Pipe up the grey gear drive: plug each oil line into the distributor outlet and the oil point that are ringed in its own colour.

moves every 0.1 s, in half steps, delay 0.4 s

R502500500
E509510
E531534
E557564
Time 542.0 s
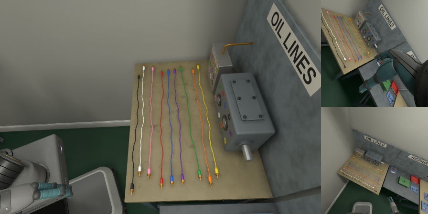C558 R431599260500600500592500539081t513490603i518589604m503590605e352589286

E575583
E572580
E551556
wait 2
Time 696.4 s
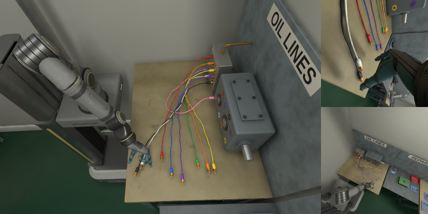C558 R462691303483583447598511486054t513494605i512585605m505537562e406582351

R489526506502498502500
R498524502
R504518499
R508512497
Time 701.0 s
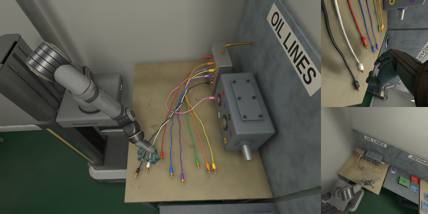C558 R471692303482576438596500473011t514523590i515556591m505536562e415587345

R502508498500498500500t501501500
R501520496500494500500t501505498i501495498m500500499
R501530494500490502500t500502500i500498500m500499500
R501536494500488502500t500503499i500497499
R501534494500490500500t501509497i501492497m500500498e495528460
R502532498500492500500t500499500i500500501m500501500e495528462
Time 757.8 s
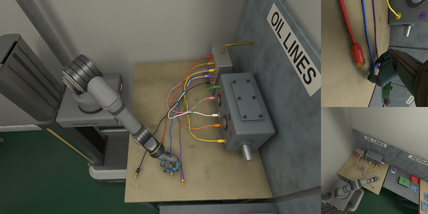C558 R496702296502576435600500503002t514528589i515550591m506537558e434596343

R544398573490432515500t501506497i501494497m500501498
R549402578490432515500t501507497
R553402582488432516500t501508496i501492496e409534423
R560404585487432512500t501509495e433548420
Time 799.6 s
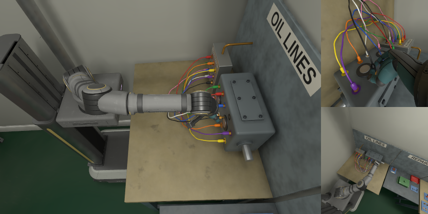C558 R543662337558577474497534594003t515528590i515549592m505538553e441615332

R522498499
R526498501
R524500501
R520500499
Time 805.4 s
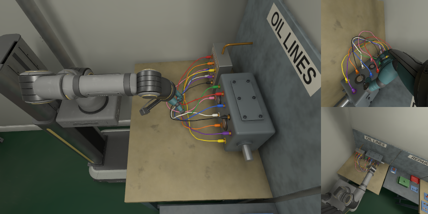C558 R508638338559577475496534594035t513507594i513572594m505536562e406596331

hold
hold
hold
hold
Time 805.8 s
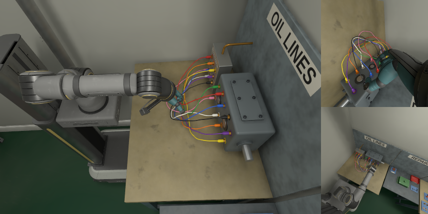C558 R508638338559577475496534594035t513507594i513572594m505536562e406596331

done
